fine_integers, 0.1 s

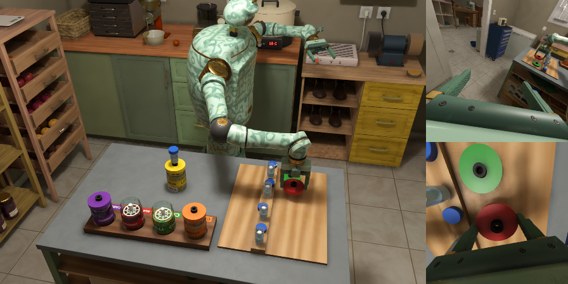R 489 -444 63, 0 0 -100, 97 23 0, 83. L 434 375 266, 60 -72 -34, -76 -65 1, 110. Base. Camera 689 -1646 1125, -34 74 -58, 92 39 -3
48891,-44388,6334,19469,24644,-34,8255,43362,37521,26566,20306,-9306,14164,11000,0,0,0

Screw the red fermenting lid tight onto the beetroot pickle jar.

48407,-44861,10435,17779,26002,-90,7256,43345,37538,26565,20305,-9305,14166,11000,9,-5,0
